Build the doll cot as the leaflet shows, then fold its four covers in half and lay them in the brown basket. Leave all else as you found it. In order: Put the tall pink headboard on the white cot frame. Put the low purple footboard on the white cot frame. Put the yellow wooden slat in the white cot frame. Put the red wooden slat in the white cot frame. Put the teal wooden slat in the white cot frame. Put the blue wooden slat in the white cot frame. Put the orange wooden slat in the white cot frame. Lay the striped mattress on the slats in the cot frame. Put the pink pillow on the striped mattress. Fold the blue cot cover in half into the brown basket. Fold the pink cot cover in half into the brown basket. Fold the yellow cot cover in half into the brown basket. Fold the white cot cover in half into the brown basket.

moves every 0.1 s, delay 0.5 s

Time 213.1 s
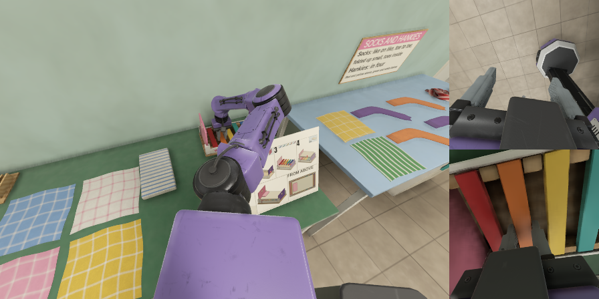C548 R499665415500600500596500529027e537570352 L438590114500600500508500600094e509574096 E414548

R500486500
R500471500
R500457500
R500452499
R500450500e511486490
R500450499500501500500
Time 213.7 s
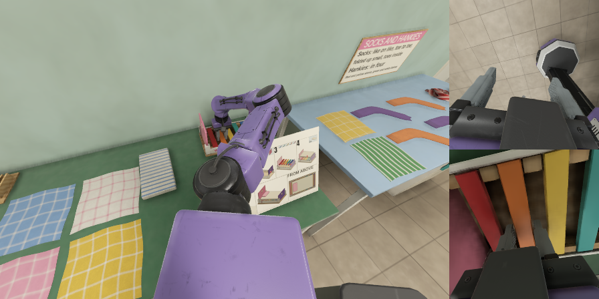C548 R499665415500600500596500529034e537569352 L438590114500600500508500600094e509574096 E414548

R500455495500507500500
R501459491500513500500
R501463487499518500500
R502464486499520500500
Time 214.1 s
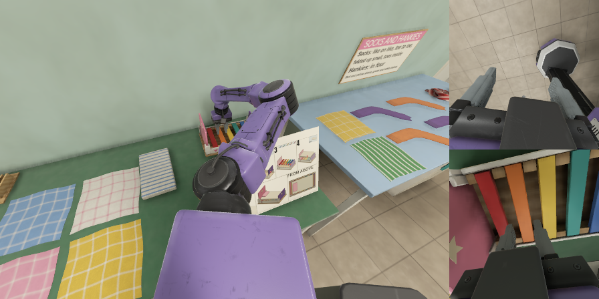C548 R499651415500600500596500529034e540565350 L437590114500600500508500600094e509574096 E414548

R502465486499520500500
R501467487500519500500
R501477491500513500500
R500488495
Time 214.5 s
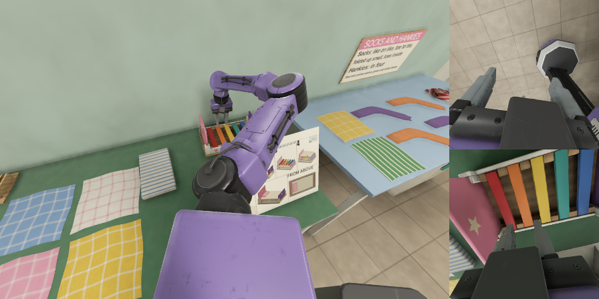C548 R499636413500600501598500520034e543559345 L437590114500600500508500600094e509574095 E414548

hold
R500500500
Re501503501
hold
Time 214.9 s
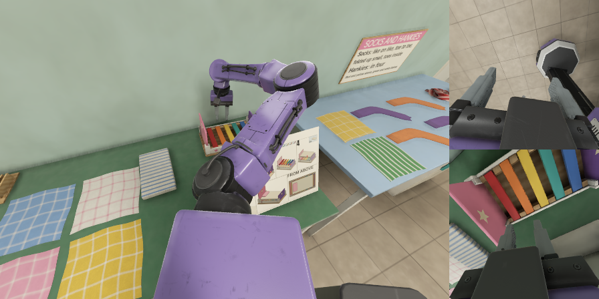C548 R500624408500600501600500496034e545551341 L438590114500600500508500600094e509574096 E414548

hold
hold
R485502491500498500536
R469504483500496500500
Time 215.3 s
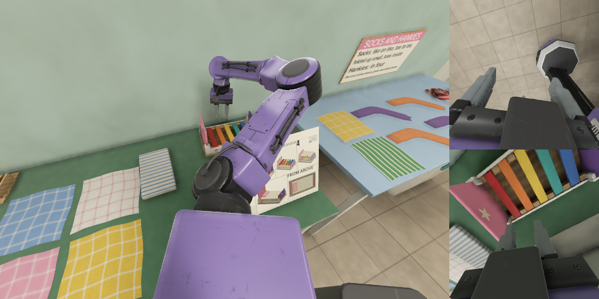C548 R500622407500600501600500493034e545548339 L438590114500600500508500600094e509574096 E414548

R457505477500494500500
R454505475500493500500
R454505475500492500500e487501510
R455506474499493500500e486503511
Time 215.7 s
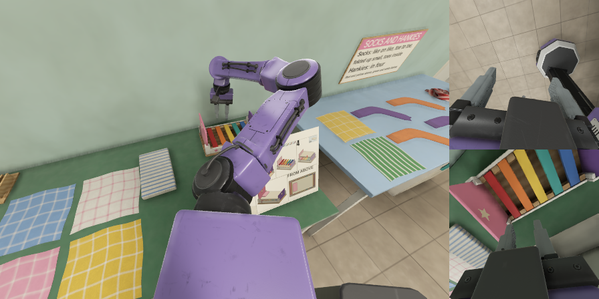C548 R500622408500600500600500493035e546549340 L437590114500600500508500600094e509574096 E414548

R455505475499493500500e485504512
R455506475500493500500
R454506474500493500500
R454506474500493500500
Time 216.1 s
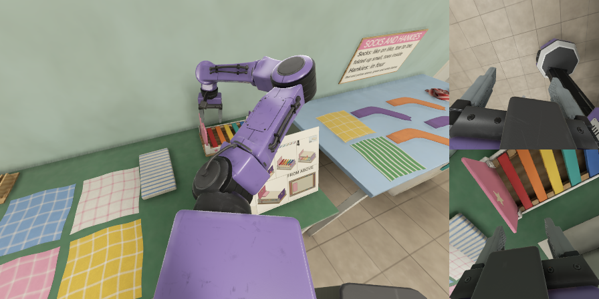C548 R488623401500600501600500499070e543548341 L438590114500600500508500600094e509574096 E414548

R456509475500493500500
R459513476500493501500
R460516477500494501500
R461517477500494501500
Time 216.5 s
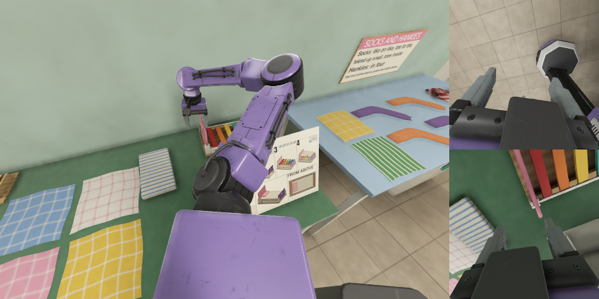C548 R470625391501600500600499509070e538548345 L437589114500600500508500600094e509574096 E414548

R460517477500494500500
R460517476500494500500
R461517477500494500500
R461516477500494501500
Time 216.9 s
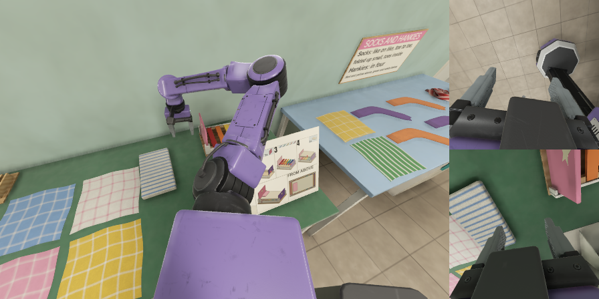C548 R455629383501600500599499517070e530551351 L438589114500600500508500600094e509574096 E414548

R461516477500494501500
R460517476500494501500
R460517476500494500500
R463516477500494500500
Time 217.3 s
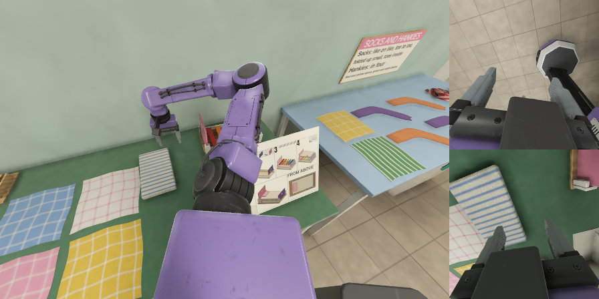C548 R441635375501600500597499524070e521557356 L438589114500600500508500600094e509574096 E414548

R474511485
R486505492
R496501498500499501500
hold
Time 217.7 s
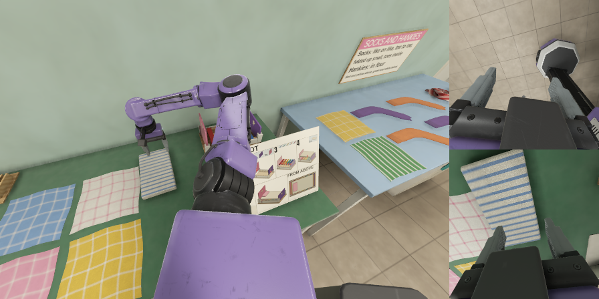C548 R427641367501600500595499531070e510566360 L437589114500600500508500600094e509574096 E414548

hold
R500500500
R499509501
R499525504
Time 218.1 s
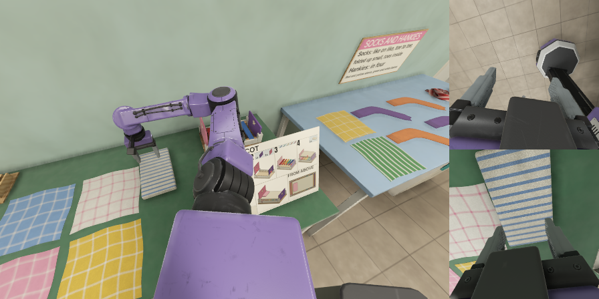C548 R419644362501600500594499535070e502576362 L438589114500600500508500600094e510574096 E414548

R499540506
R499549508
R499544507
R500532504
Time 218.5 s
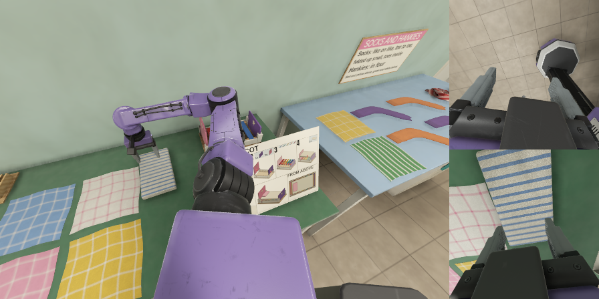C548 R419644362500600500593500536070e502576362 L438589114500600500508500600094e509574096 E414548

R500520501
R500515500
R500512500
R500509500
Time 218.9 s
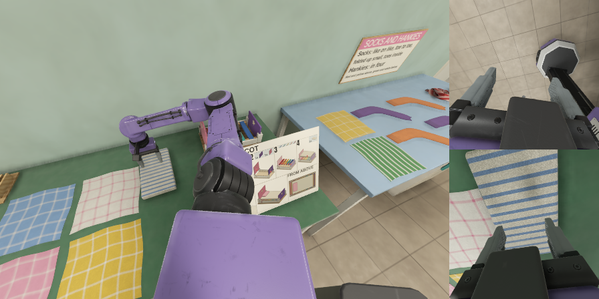C548 R419657364501600500593500536070e499579362 L438589114500600500508500600094e509574096 E414548

R500507500
R500505500
R500505500
R500506500
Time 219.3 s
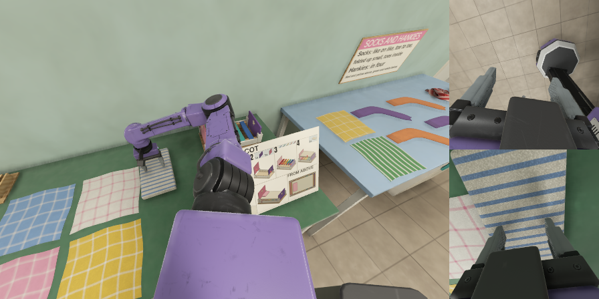C548 R418665365500600500593500536070e497582362 L437589114500600500508500600094e509574096 E414548

R500506500500499500500
hold
hold
hold
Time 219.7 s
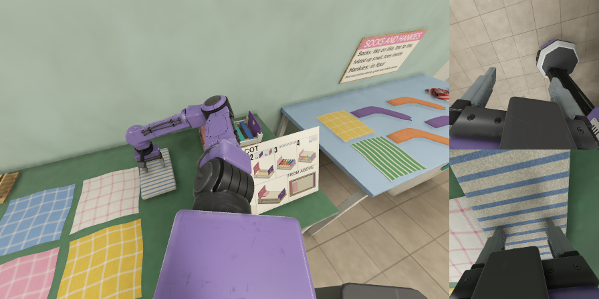C548 R418667365500600500593500536070e497583361 L438589114500600500508500600094e509574096 E414548

hold
hold
R499502501
R500503501
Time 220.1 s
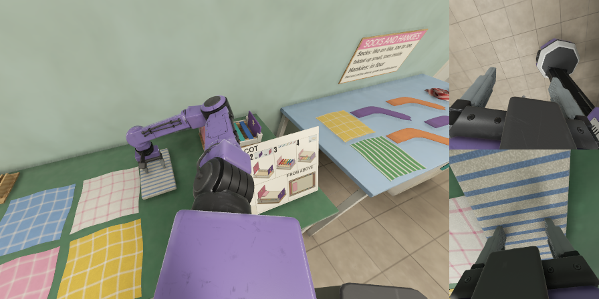C548 R418668365500600500593500536070e496583362 L437589114500600500508500600094e509574096 E414548

R500505501
hold
R500505500
hold
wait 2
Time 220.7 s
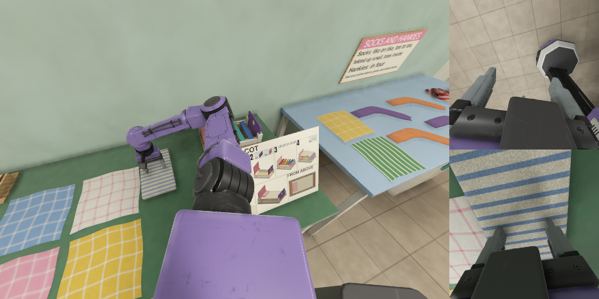C548 R418669365500600500593500536070e496584362 L437589114500600500508500600094e509574096 E414548

R499505501
R499506501
R499507501
R500508501
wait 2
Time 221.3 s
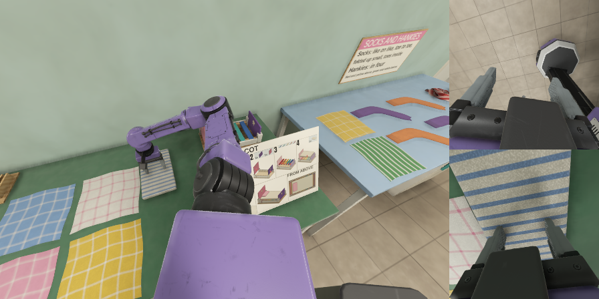C548 R418669365500600500593500536070e496584362 L437589114500600500508500600094e509574096 E414548

hold
R500497501500500500495
R500487501
R500477501500500500495
R501470502
R505466508500500500495
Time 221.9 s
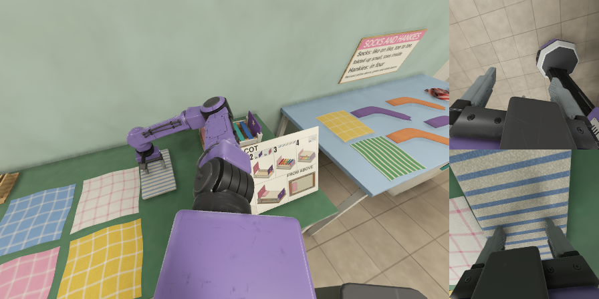C548 R418670365500600500593500536070e496584362 L437590114500600500508500600094e509574096 E414548

R510465518
R513464526500500500495
R515465529
R515464530500500500495
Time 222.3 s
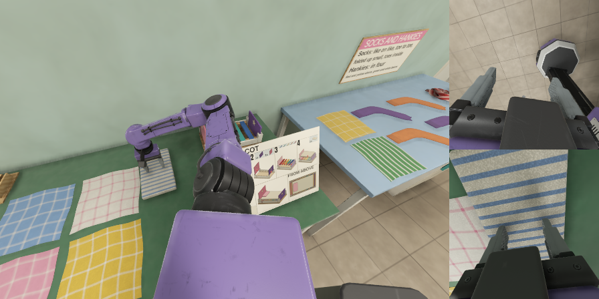C548 R419665365500600500593500536061e498582361 L438589114500600500508500600094e510574095 E414548

R516464529
R515463529500500500495
R514466527
R510476519500500500495
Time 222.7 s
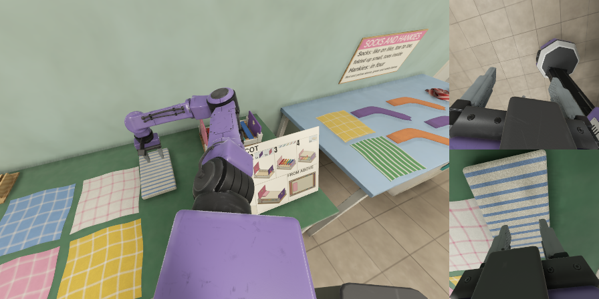C548 R422653371500600500593500536051e502577362 L438589114500600500508500600094e509574096 E414548

R505488510
R502497503500500499495
hold
R500500500500500500495
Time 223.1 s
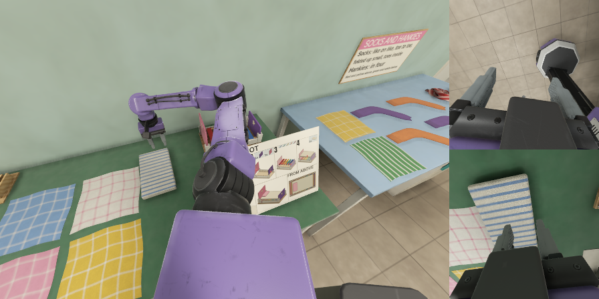C548 R427640381500600500593500536041e507571361 L437589114500600500508500600094e509574096 E414548

hold
R500500500500500500495
R500500500
R500500500500500500495
